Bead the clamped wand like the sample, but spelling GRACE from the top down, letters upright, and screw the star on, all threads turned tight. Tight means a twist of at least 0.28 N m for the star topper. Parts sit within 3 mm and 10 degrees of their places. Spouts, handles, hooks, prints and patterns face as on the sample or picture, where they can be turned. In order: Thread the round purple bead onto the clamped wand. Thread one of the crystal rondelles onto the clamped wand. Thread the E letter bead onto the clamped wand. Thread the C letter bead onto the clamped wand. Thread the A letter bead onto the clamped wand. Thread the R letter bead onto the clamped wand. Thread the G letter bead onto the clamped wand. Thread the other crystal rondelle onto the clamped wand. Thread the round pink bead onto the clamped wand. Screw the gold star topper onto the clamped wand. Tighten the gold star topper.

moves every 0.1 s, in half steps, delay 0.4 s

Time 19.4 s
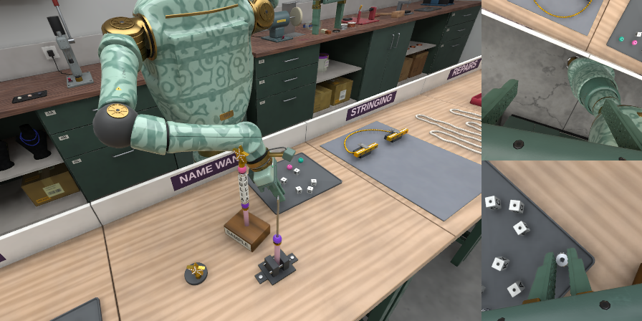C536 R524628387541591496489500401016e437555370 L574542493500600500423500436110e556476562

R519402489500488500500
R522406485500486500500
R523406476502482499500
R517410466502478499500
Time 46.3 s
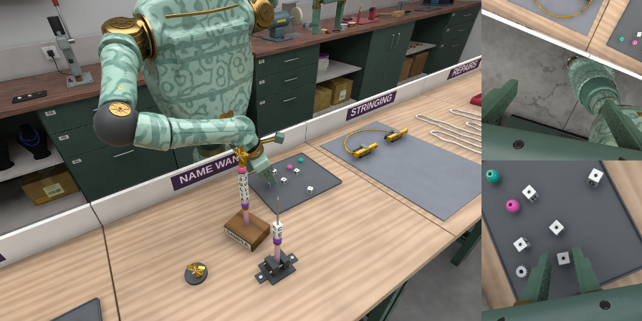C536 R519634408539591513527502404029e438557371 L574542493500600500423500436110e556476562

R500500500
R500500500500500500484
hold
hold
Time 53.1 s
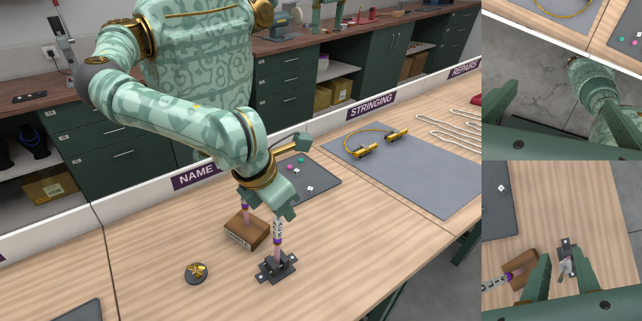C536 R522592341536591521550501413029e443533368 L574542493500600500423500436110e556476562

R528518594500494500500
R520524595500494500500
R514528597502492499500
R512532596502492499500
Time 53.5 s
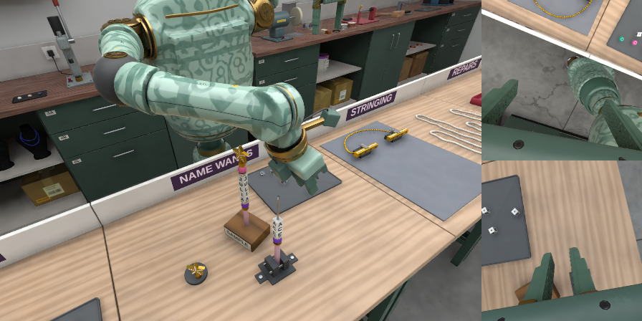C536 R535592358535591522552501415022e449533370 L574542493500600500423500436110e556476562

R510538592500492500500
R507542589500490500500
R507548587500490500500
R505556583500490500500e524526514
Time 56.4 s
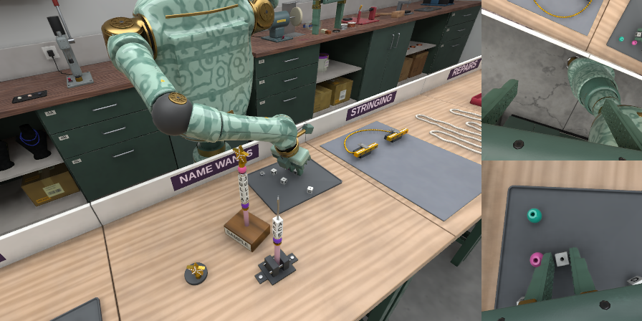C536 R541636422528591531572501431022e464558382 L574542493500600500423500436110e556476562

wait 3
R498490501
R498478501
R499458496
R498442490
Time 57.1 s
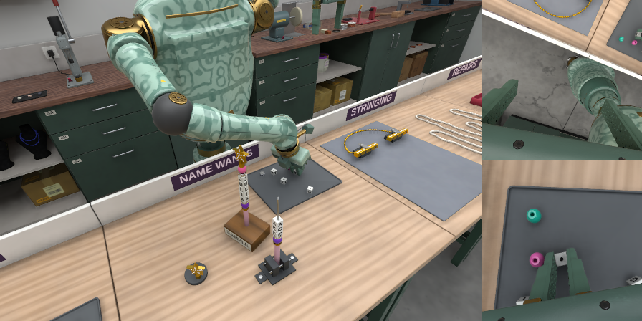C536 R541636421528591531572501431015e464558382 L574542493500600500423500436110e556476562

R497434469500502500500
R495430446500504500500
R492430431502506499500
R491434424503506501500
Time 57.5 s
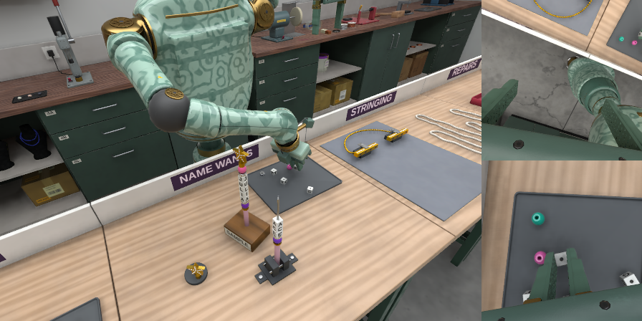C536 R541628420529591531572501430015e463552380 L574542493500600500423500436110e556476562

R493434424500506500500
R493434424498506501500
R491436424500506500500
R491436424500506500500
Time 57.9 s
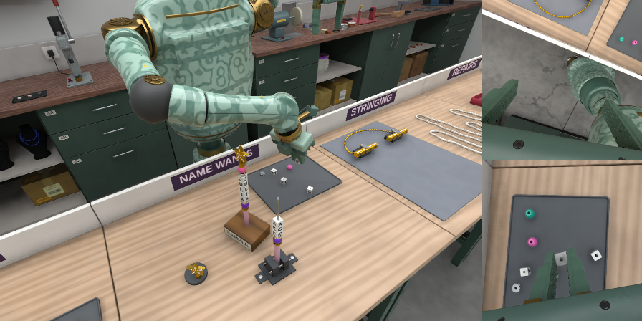C536 R540612406530590530569501428015e456543374 L574542493500600500423500436110e556476562

R491436422500506500500
R488438421500506500500
R484444421500506500500
R477448419498508501500
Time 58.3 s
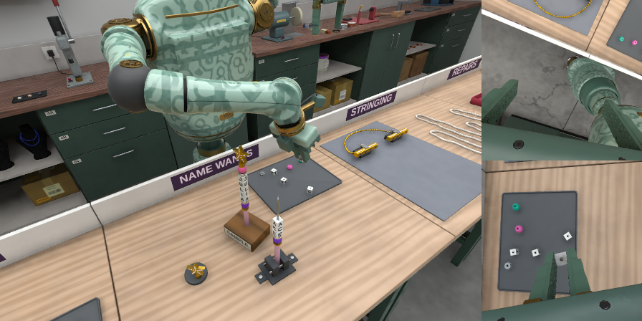C536 R538598389532591528566501424015e451535370 L574542493500600500423500436110e556476562

R470452417498508501500
R463458416500508500500
R458466415500510500500
R452472417500510500500
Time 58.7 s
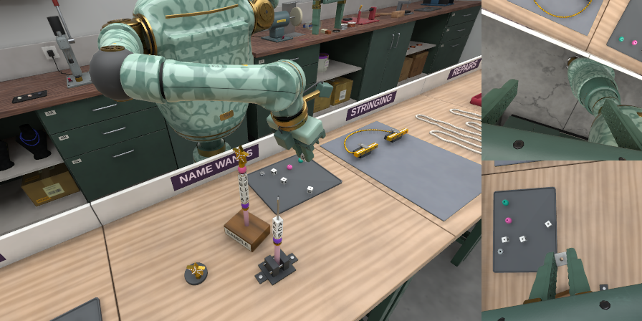C536 R535586371533591527562501421015e446528369 L574542493500600500423500436110e556476562

R449480419501510502500
R446486422499508503500
R450494433498506501500
R459500447500506500500
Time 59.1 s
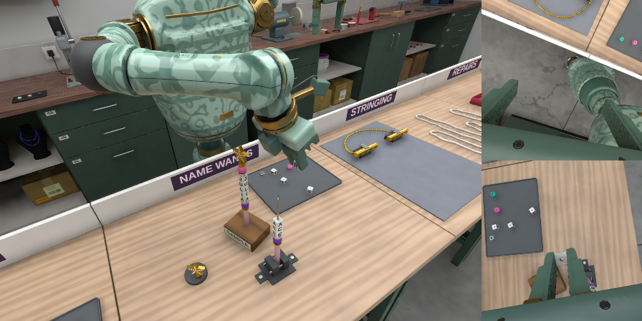C536 R526578353535590525556501417015e440525367 L574542493500600500423500436110e556476562

R470502464500504500500
R482502479
hold
R497500499
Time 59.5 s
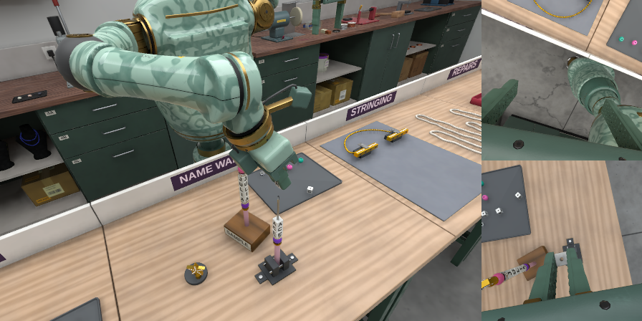C536 R515576338536591523551501414015e437524366 L574542493500600500423500436110e556476562

hold
R500498500500502500500
hold
hold
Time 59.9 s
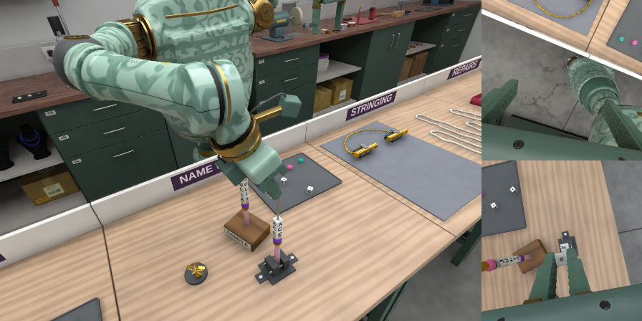C536 R512577335536591522551501414015e436524366 L574542493500600500423500436110e556476562

R506502504
R512504508
R514506510
R512508510
R507510506
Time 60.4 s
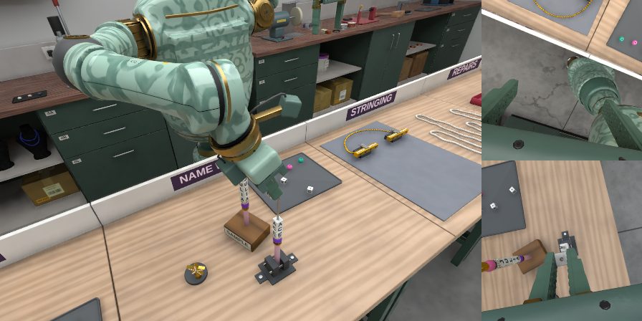C536 R513577335536591522550501413015e436524366 L574542493500600500423500436110e556476562

R503512501
R500516500
R501522502
R498536501
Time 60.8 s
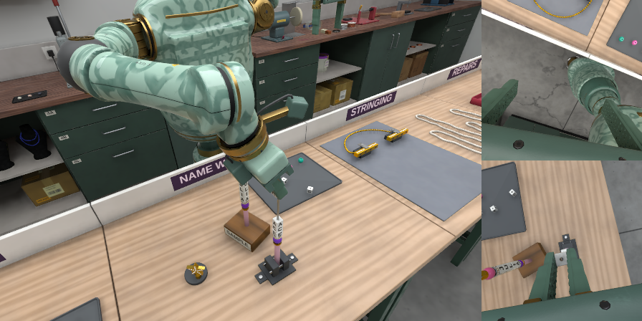C536 R516578337536591522550501414015e438525367 L574542493500600500423500436110e556476562

R500548500
R500548500
R500540500
R500524500
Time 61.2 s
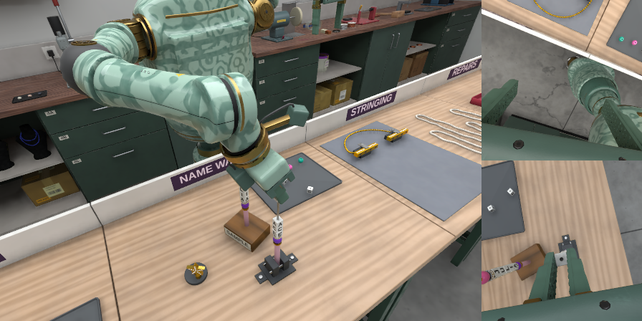C536 R516583337536591522550501414015e438528366 L574542493500600500423500436110e556476562

R500512500
R500506500
R500504500500500500514
hold
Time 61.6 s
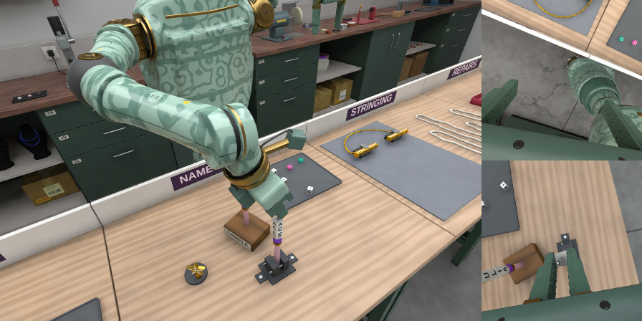C536 R516593337536591522550501414015e439533367 L574542493500600500423500436110e556476562

hold
R498498501
hold
hold
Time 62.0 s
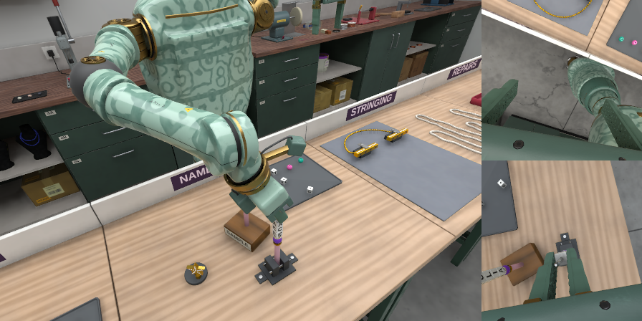C536 R516594337536591522550501414029e439533367 L574542493500600500423500436110e556476562

hold
R501488502
R506480504500502500500
R524480514500512500500
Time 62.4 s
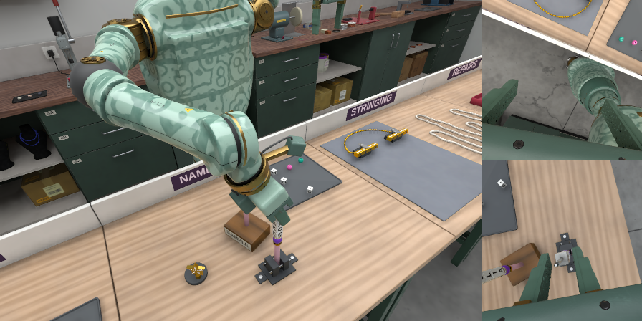C536 R516594337536591522550501414029e439533367 L574542493500600500423500436110e556476562

R546486526500522500500
R563494537500530500500
R571504548500534500500
R566514563499536498500
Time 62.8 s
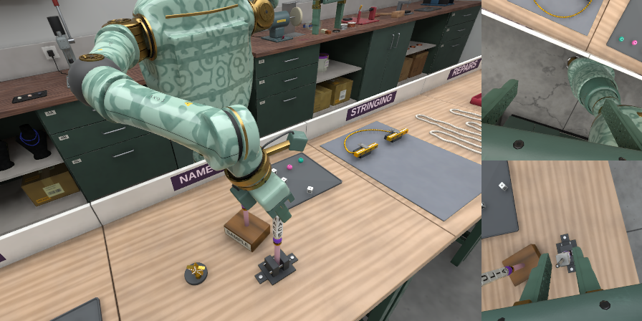C536 R519591339537591520545501411029e439532367 L574542493500600500423500436110e556476562

R559524574499538498500
R548534583500538500500
R539542588500536500500
R532546588500534500500
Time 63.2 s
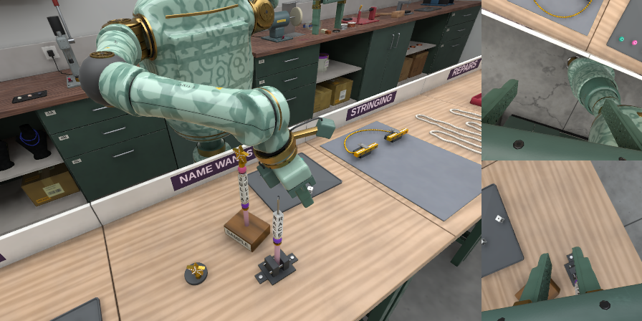C536 R532592349540591511524501403029e444532368 L574542493500600500423500436110e556476562

R529550590500534500500
R525556587502534499500
R520562582502534499500
R516568577500532500500
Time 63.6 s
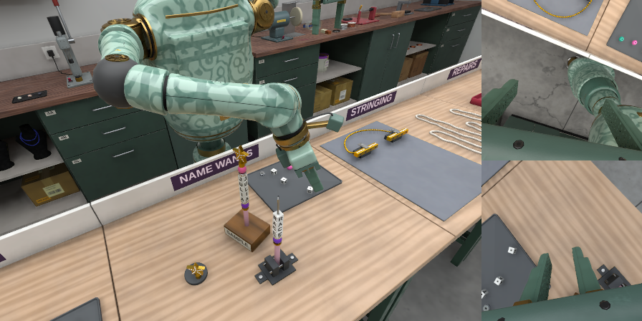C536 R542601368541591499497500400029e449535370 L574542493500600500423500436110e556476562

R512570572500530500500
R506566562500526500500
R503556548499522498500
R502538533499516498500
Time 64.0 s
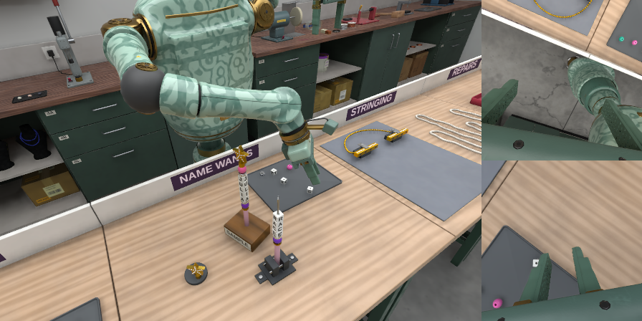C536 R547615386540591489472500404029e459541375 L574542493500600501423500436110e556476562

R501522519500510500500
R501510508
hold
hold
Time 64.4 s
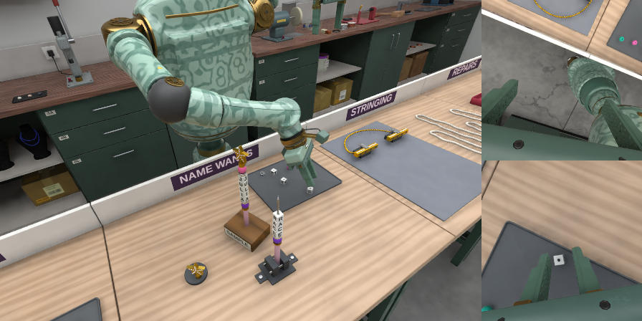C536 R548627397538591482457500410029e466550381 L574542493500600500423500436110e556476562

hold
R498508501
R498520501
R500528500
R500530500
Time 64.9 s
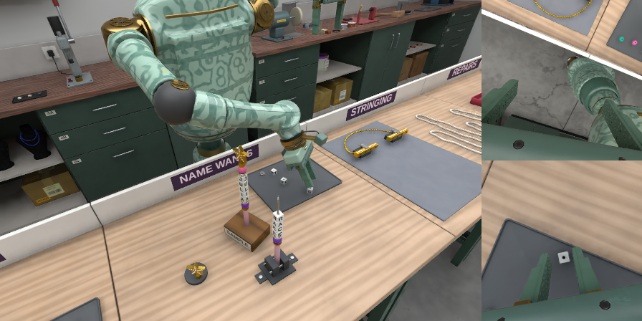C536 R548628398537591481455500411029e467551382 L574542493500600500423500436110e556476562

R498524501e503510508
R498514501e504502505
R500506500
hold
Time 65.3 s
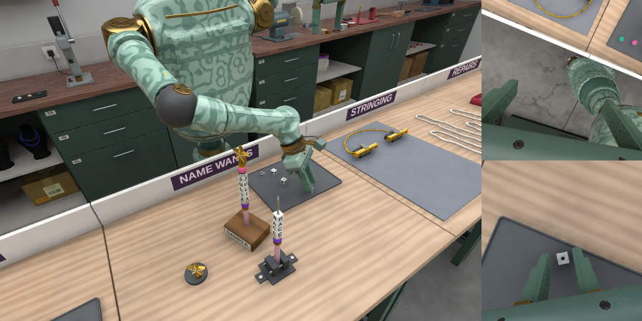C536 R548634398537591482455500410029e467555383 L574542493500600500423500436110e556476562

hold
R500498500500500500484
hold
hold
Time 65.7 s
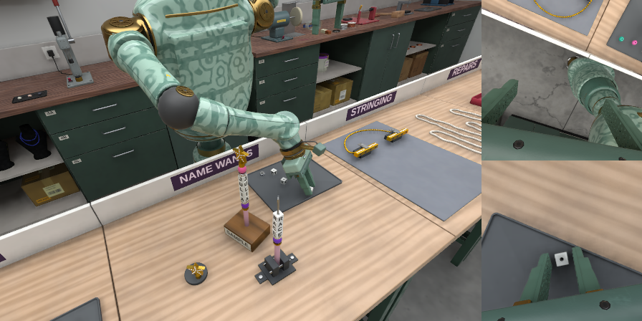C536 R548636398537591481455500410029e467555384 L574542493500600500423500436110e556476562

R498500501500500500496
hold
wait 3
R500488500
R500476500
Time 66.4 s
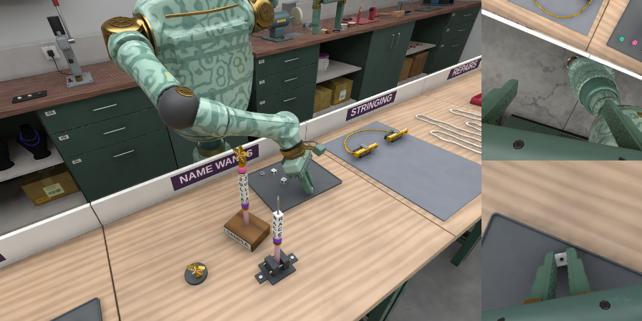C536 R548636398537591482455500410015e467555384 L574542493500600500423500436110e556476562

R499456496
R495436487500496500500
R489426466502486499500
R482424445503476501500
R477424432500472500500
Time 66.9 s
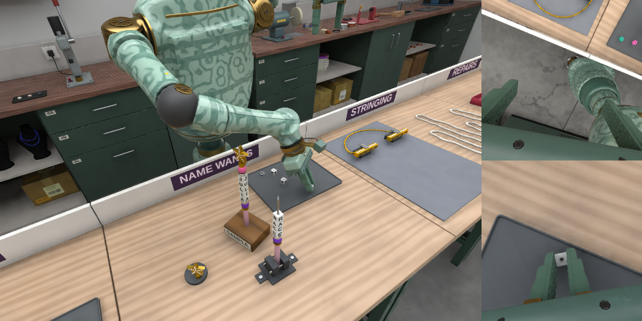C536 R548631398537591481455500411015e467552382 L574542493500600500423500436110e556476562

R476426428500472500500
R477426427500470500500
R477428427500470500500
R475428426500470500500
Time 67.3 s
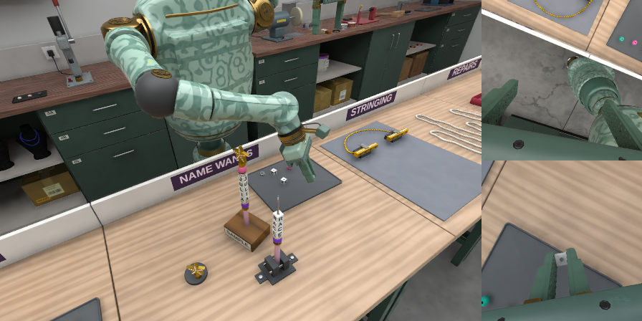C536 R544614387540591488470501405015e458541374 L574542493500600500423500436110e556476562

R471428428500468500500
R467432427500466500500
R460436427500466500500
R453442430500464500500
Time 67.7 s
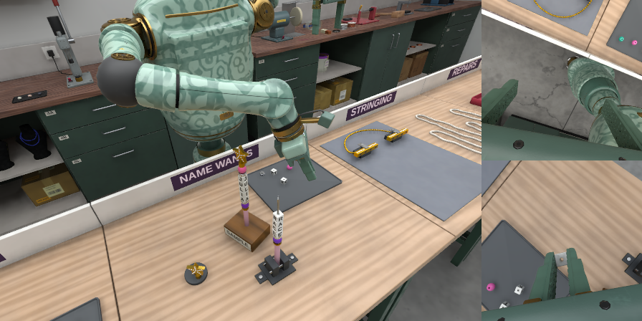C536 R539598371542591497492501400015e447531369 L574542493500600500423500436110e556476562

R448446434498462501500
R444456433498460501500
R442464434500462500500
R443478442500470500500
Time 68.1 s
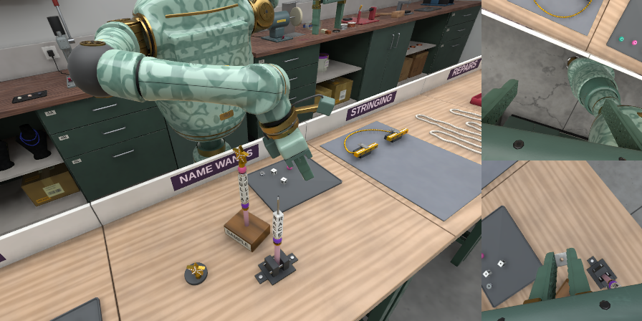C536 R531584355542591509518501402015e439526367 L574542493500600500423500436110e556476562

R450492452498478501500
R463500464498484501500
R477502479498490501500
R490502491
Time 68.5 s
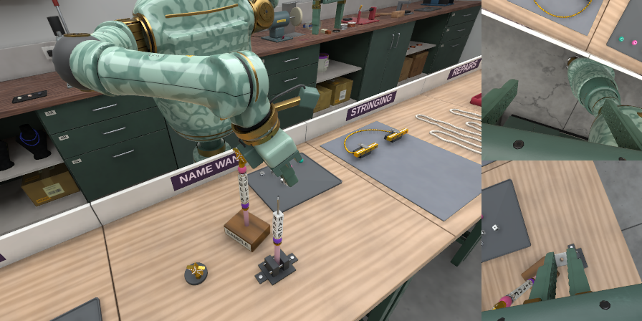C536 R517576339538590520545501411015e436523366 L574542493500600500423500436110e556476562

hold
hold
hold
hold
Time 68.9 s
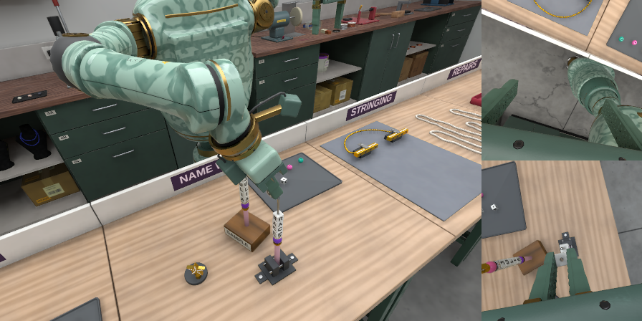C536 R512577335536591522550501413015e435523366 L574542493500600500423500436110e556476562

R507502506
R512504510
R514506510501500502500
R511508507
R506512504
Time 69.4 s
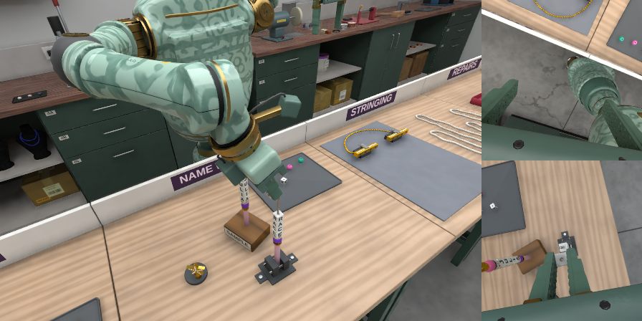C536 R513577335536591522550501413015e436523366 L574542493500600500423500436110e556476562

R503516501
R501522502
R501528502
R498536501
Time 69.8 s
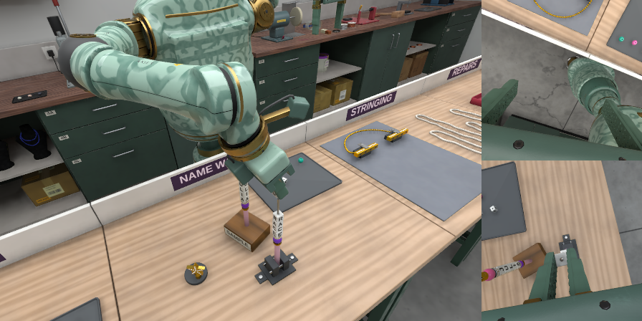C536 R516579337535591522550502413015e438524367 L574542493500600500423500436110e556476562

R498540501
R500528500
R500516500
R498506501
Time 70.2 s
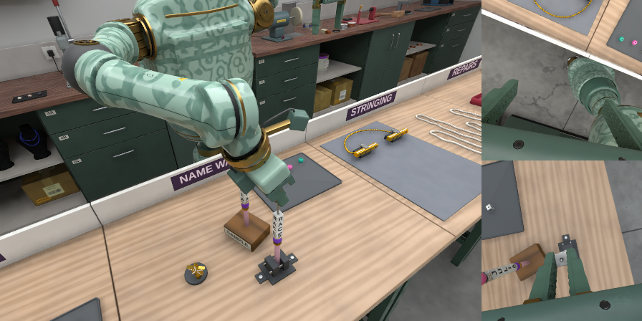C536 R516585337535591522550502414015e438528367 L574542493500600500423500436110e556476562

R498502501500500500514
hold
hold
hold
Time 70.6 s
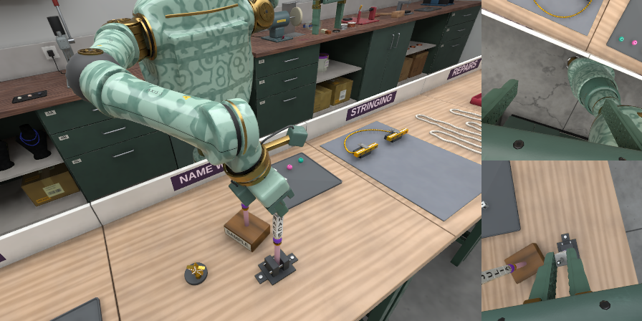C536 R516590337535591522550501413015e438530367 L574542493500600500423500436110e556476562

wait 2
R501490502
R508482505
R527484520499496498500
R547492536499494498500
